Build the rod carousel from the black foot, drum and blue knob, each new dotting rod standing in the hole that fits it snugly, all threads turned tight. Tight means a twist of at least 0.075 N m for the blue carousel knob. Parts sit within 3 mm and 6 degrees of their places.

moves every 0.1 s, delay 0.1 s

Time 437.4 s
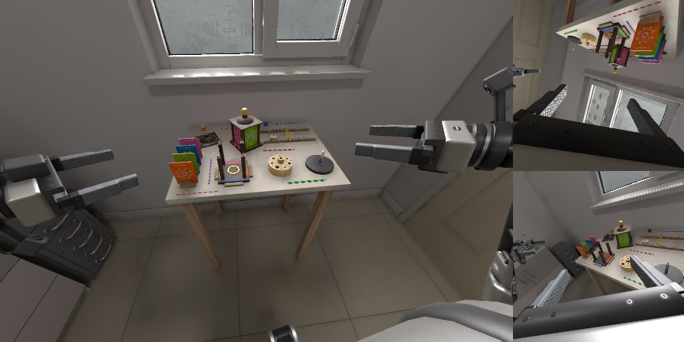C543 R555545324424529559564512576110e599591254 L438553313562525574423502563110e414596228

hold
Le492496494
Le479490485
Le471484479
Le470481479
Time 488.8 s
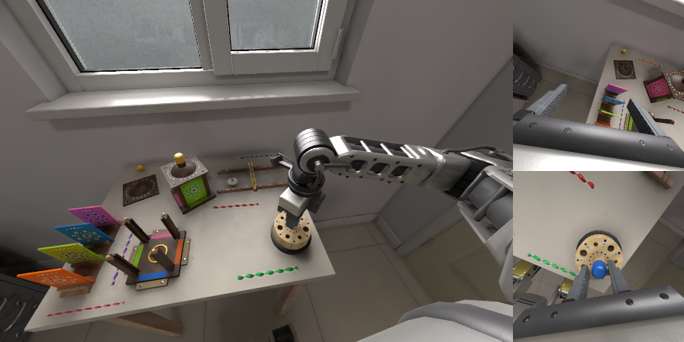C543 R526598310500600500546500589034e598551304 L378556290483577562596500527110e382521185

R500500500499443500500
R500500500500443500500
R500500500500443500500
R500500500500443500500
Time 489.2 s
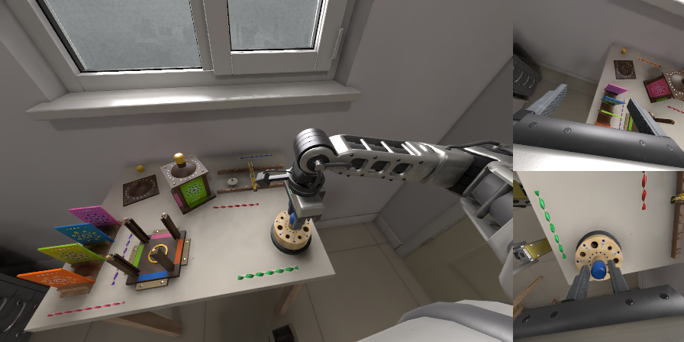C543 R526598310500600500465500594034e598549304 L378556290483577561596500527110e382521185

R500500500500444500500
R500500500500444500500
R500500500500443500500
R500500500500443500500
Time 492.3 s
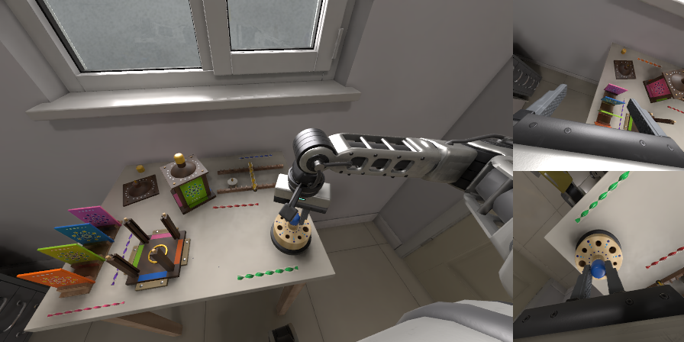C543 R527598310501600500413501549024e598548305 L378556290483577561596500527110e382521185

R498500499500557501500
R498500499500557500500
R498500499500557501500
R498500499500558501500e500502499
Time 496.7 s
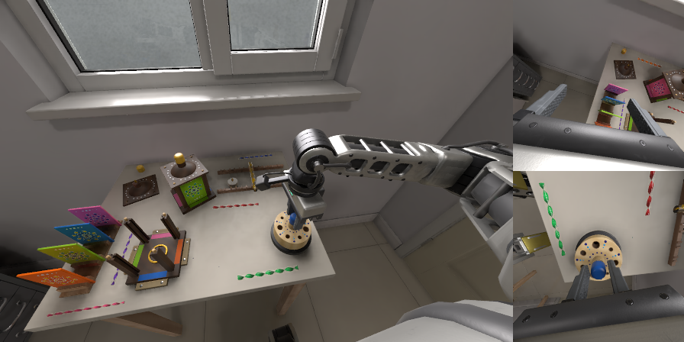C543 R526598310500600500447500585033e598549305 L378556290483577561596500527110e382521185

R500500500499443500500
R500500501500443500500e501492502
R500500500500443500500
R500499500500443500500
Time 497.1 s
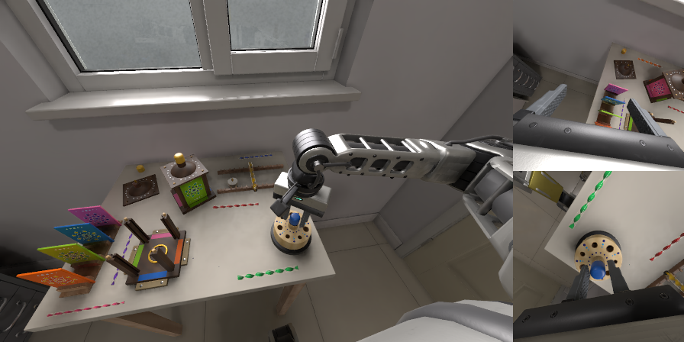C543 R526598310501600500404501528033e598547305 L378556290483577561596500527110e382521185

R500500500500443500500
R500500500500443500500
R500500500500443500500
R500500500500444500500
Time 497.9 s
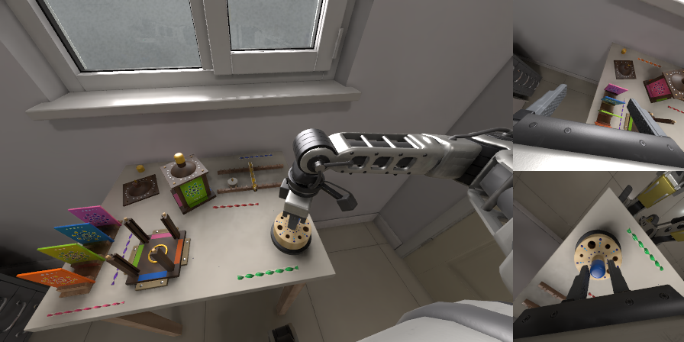C543 R526598310500600500469500405033e598544306 L378555290483577561596500527110e382521185

hold
R500500500500500500489
hold
hold
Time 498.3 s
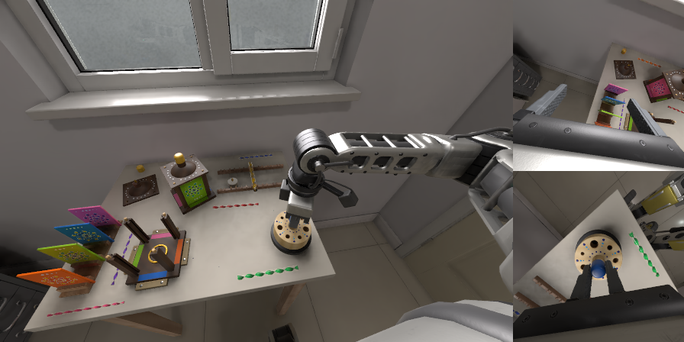C543 R526598310500600500471500404025e598544306 L378555290483577561596500527110e382521185

R500500499500501500496
hold
hold
R500500499500503500500
R500500499500523500500
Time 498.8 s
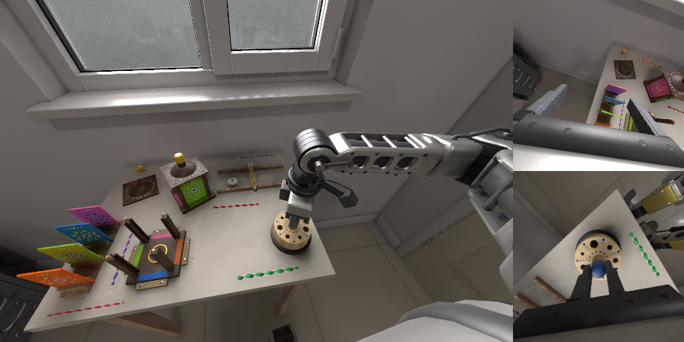C543 R526598310500600501469501405025e598544305 L378556290483577561596500527110e382521185

R500500499500544500500e500501500
R500500499499555500500
R500500499499557500500
R500500499500557500500
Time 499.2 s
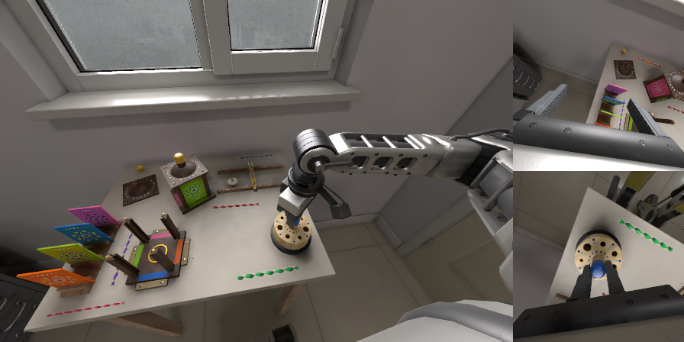C543 R526598310500600500420500440025e598545305 L378556290483577561596500527110e382521185

R500500499500557500500
R499500498499558500500
R499500498500558500500
R499500498500557500500e500502500
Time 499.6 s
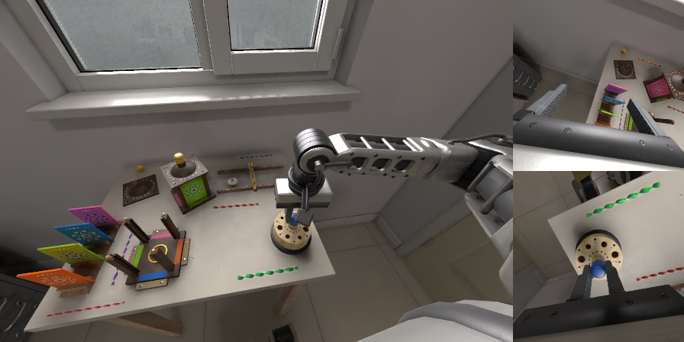C543 R527598310501600500402501520025e598548305 L378556290483577561596500527110e382521185

R499500499500557501500
R499500499500557501500
R498500499500557501500
R498500499500558501500
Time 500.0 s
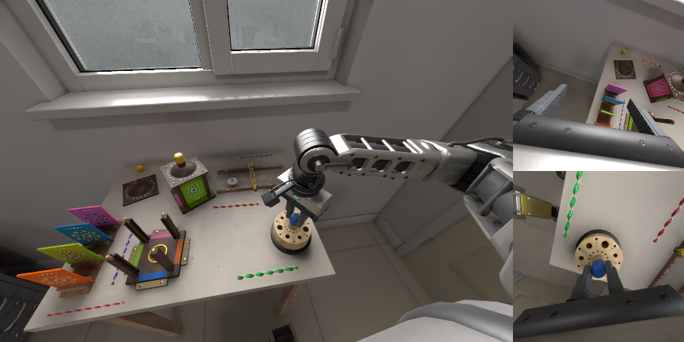C543 R527598310501600500448500586025e598549304 L378555290483577561596500527110e382521185

R498500499500558501500
R498500499500557501500
R498500500500557501500
R498500500500557500500
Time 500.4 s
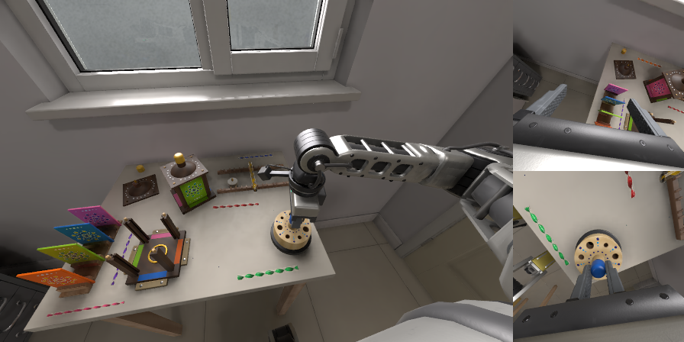C543 R527598310500600500529500596025e598551304 L378555290483577561596500527110e382521185

R498500500500558500500e499503500
R498500501501558501500
R498500501501557500500
R498500501500557500500
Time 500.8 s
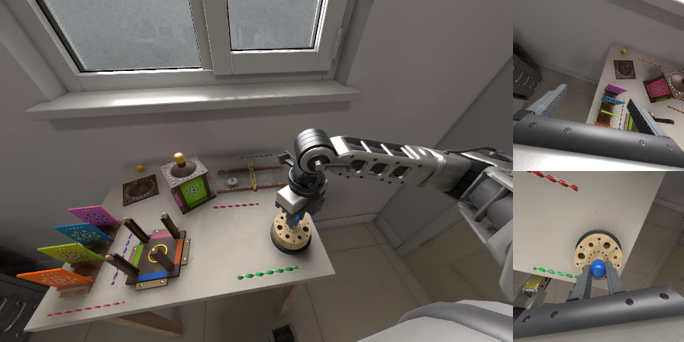C543 R527598310500600500594500533025e598553303 L378555290483577561596500527110e382521185

R499500501500558500500
R499500501501558500500
R499500501501558500500
R499500501500557500500
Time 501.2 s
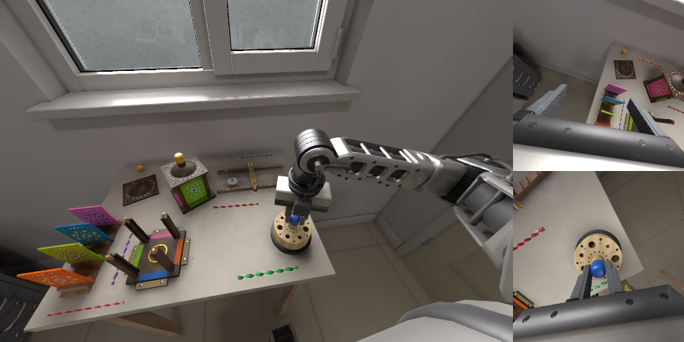C543 R527598310500600500592500461025e597556302 L378555290483577561596500527110e382521185

R500500501500557500500
R500500501500557500500e498503499
R500500501500553500500
R500500500500533500500
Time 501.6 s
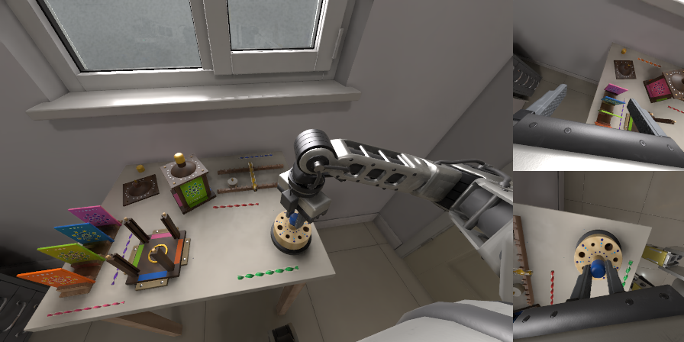C543 R526598310500600500525500403025e596558302 L378556290483577562596500527110e382521185

R500500500500513500500
hold
hold
R500500500500499500510
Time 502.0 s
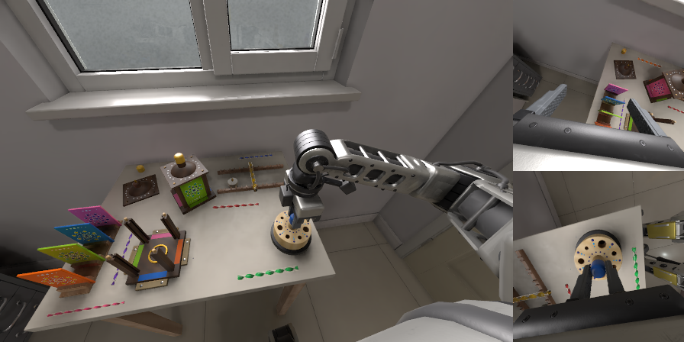C543 R526598310500600500513500401025e596559302 L378556290483577561596500527110e382521185

R500500500500499500509
hold
hold
R500500500500497500500
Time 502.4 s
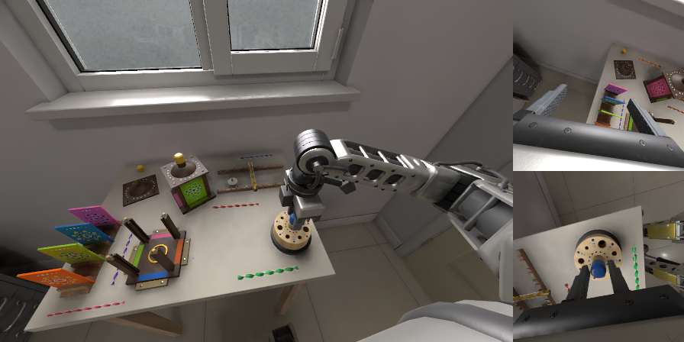C543 R526598310500600500514500401034e596559302 L378556290483577561596500527110e382521185

R500500500500477500500
R500500500500456500500
R500500500500445500500
R500500500500444500500
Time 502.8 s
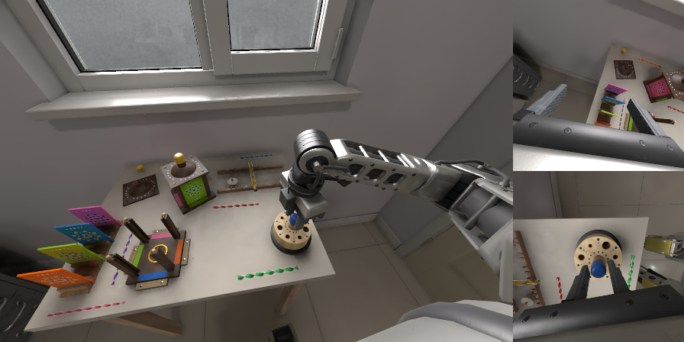C543 R526598310500600500554500416034e597557302 L378556290483577561596500527110e382521185

R500500500500443500500
R500500500500443500500
R500500500500443500500
R500500500500443500500
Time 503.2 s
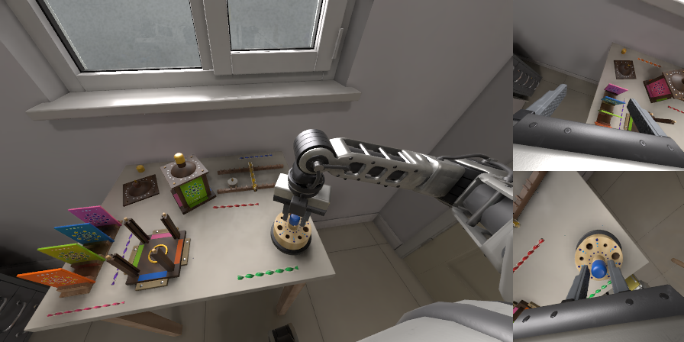C543 R526598310500600500599500483034e597555303 L378556290483577561596500527110e382521185

R500500500500443500500
R500500500500444500500
R500500500500444500500
R500500500500443500500
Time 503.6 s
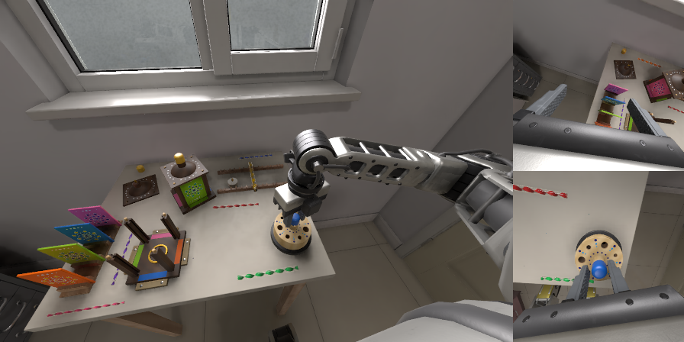C543 R526598310500600500572500570034e597553304 L378556290483577561596500527110e382521185

R500500500500443501500e502492501
R500500500500443500500
R500499500500443500500
R500500500500443500500
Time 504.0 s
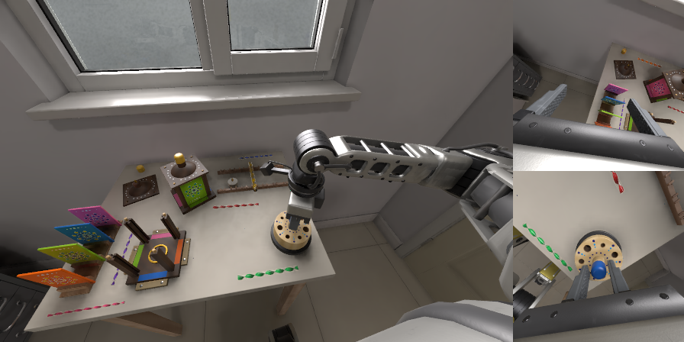C543 R526598310500600500507500600034e598550304 L378556290483577561596500527110e382521185

R500500500500443500500
R500500500500443500500
R500500500500443500500
R500500500500443500500
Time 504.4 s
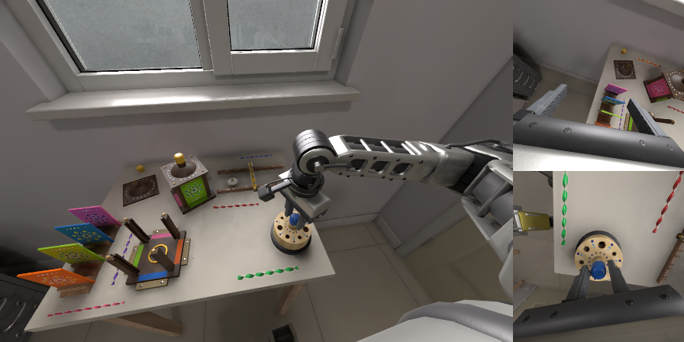C543 R526598310500600500423500564034e598548305 L378556290483577561596500527110e382521185

R500500500500443500500
R500500500500444500500
R500500500500444500500e500492502
R500500500500443499500
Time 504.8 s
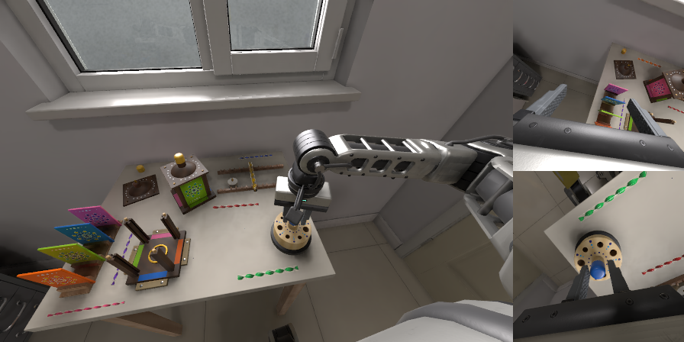C543 R526598310500600500400500497034e598546305 L378556290483577561596500527110e382521185

R500500500500443499500
R500500500500443500500
R500500500500443500500
R500500500500447500500
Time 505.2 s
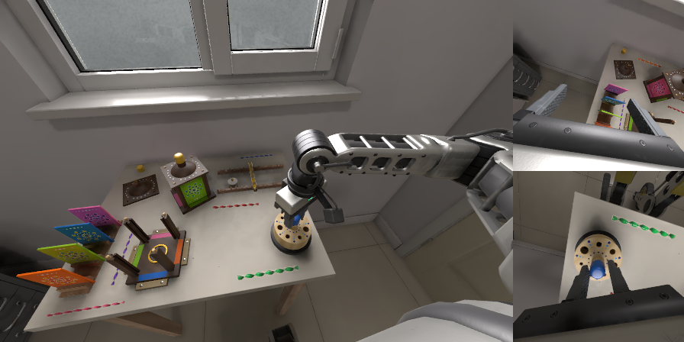C543 R526598310500600500436500424034e598544306 L378555290483577561596500527110e382521185

R500500500500467500500
R501500500500488500500
hold
R500500500500500500488
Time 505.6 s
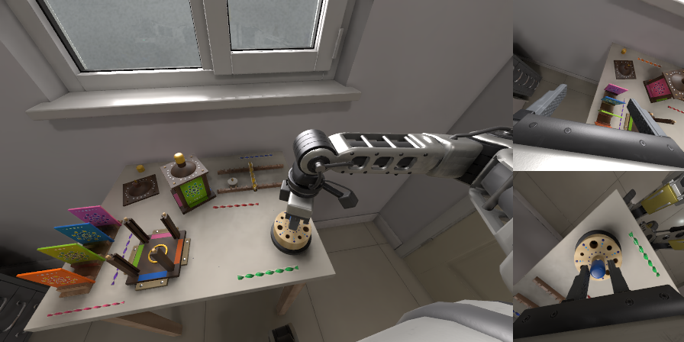C543 R526598310500600500471500404034e599544306 L378555290483577561596500527110e382521185

hold
hold
hold
R499500500500504500496
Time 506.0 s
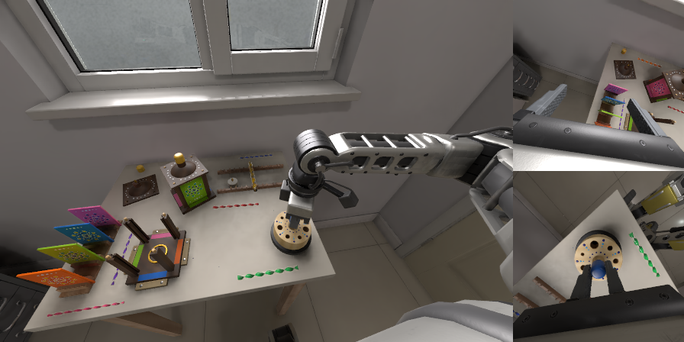C543 R526598310500600500471500404025e599544306 L378555290483577561596500527110e382521185

R500500500500523500500
R500500500500544500500
R500500500500555500500
R499500500500556500500
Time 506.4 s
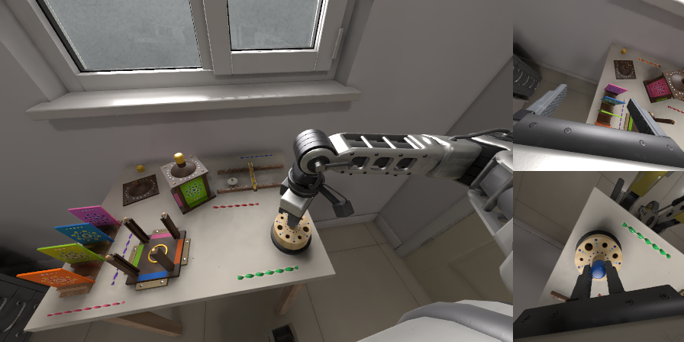C543 R527598310500600500426500433024e598545305 L378555290483577561596500527110e382521185

R499500500500556500500e500502500
R499500499500557500500
R499500499500557500500
R499500499500557500500
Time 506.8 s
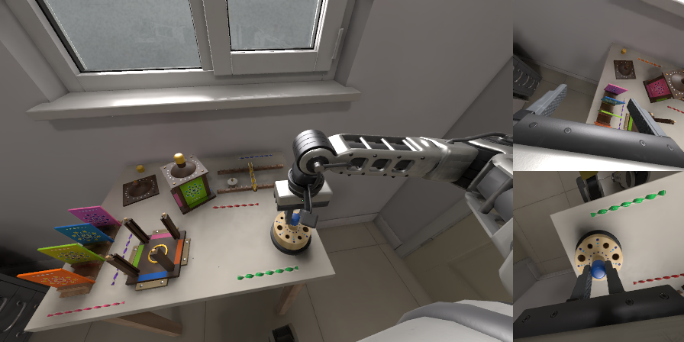C543 R527598310501600500400501510024e598547305 L378556290483577561596500527110e382521185

R499500499500557500500
R499500499500557500500
R499500499500557501500
R499500500500556501500e500502499
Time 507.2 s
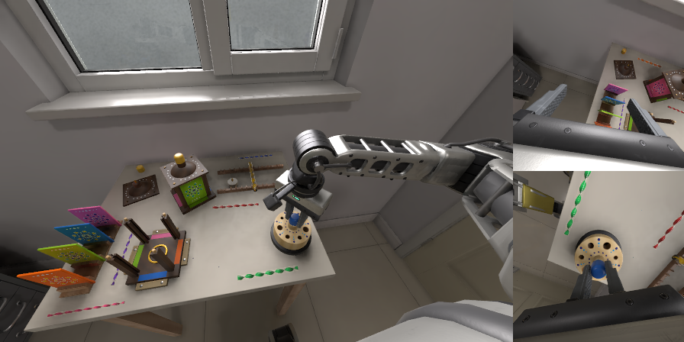C543 R527598310500600500441500581024e598549304 L378556290483577561596500527110e382521185

R499500500500556500500
R499500500500557500500
R499500500500557501500
R499500500500557500500
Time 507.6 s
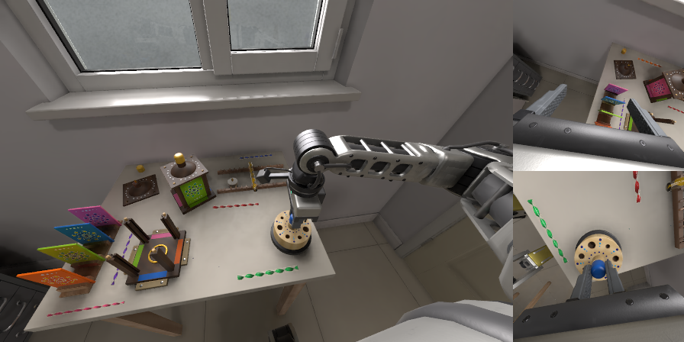C543 R527598310500600500519500598024e598551304 L378555290483577561596500527110e382521185

R499500500500557500500
R499500500500557501500
R499500500500557500500
R499500500500557500500e498502500
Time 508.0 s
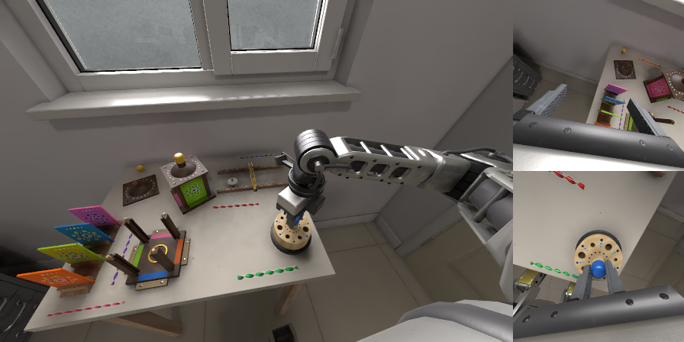C543 R527598310500600500586500551024e598553303 L378555290483577561596500527110e382521185

R499500500501557500500
R499500500501557500500
R499500500500556501500
R499500500500556501500
